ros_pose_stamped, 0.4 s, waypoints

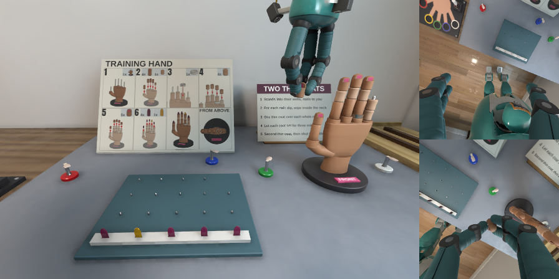R 443 -287 221, 2 -1 -100, 31 -95 2, 4, tips 0 -10 144, 12 10 146, -12 12 146. L 354 113 405, 0 0 -100, 0 -100 0, 126, tips 0 75 145, 12 -74 147, -12 -74 147. Base. Head -20 24. Camera 194 -31 262, 86 -31 -41, -34 -94 0
right_pose: {position: {x: 0.4432, y: -0.2874, z: 0.2214}, orientation: {x: 0.987, y: 0.157, z: 0.007, w: 0.007}}
right_gripper: {position: 0.0044}
right_thumb: {thumb_x: 0.0000, thumb_y: -0.0103, thumb_z: 0.1443}
right_index: {index_x: 0.0115, index_y: 0.0105, index_z: 0.1460}
right_middle: {middle_x: -0.0115, middle_y: 0.0120, middle_z: 0.1463}
left_pose: {position: {x: 0.3536, y: 0.1127, z: 0.4051}, orientation: {x: 1.000, y: 0.000, z: 0.001, w: 0.000}}
left_gripper: {position: 0.1261}
left_thumb: {thumb_x: 0.0000, thumb_y: 0.0751, thumb_z: 0.1454}
left_index: {index_x: 0.0115, index_y: -0.0740, index_z: 0.1466}
left_middle: {middle_x: -0.0115, middle_y: -0.0740, middle_z: 0.1465}
base: {forward: 0.0000, left: 0.0000, turn_left: 0.000}
head: {pan: -0.347, tilt: 0.418}

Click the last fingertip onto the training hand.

right_pose: {position: {x: 0.4308, y: -0.3967, z: 0.2769}, orientation: {x: 0.934, y: 0.358, z: 0.009, w: 0.016}}
right_gripper: {position: 0.0000}
right_thumb: {thumb_x: 0.0000, thumb_y: 0.0160, thumb_z: 0.1288}
right_index: {index_x: 0.0115, index_y: -0.0117, index_z: 0.1347}
right_middle: {middle_x: -0.0115, middle_y: -0.0122, middle_z: 0.1340}
left_pose: {position: {x: 0.3536, y: 0.1129, z: 0.4049}, orientation: {x: 1.000, y: 0.001, z: 0.000, w: 0.000}}
base: {forward: 0.0000, left: -0.0001, turn_left: 0.000}
head: {pan: -0.349, tilt: 0.418}
